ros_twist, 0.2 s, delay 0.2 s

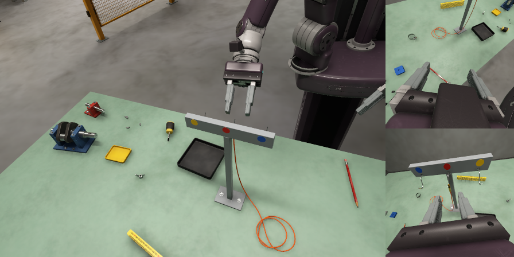R 396 -404 309, 84 -8 -53, -10 -100 -1, 40. L 333 -43 227, 38 -64 -67, -86 -51 0, 94. Camera 874 -365 752, -65 -23 -72, -20 97 -13

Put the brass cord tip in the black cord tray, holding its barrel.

right_twist: {linear: {x: 0.076, y: -0.009, z: -0.051}, angular: {x: 0.00, y: -0.11, z: 0.00}}
right_gripper: {position: 0.032}
left_twist: {linear: {x: -0.002, y: 0.001, z: 0.001}, angular: {x: 0.00, y: 0.00, z: 0.00}}
left_gripper: {position: 0.094}
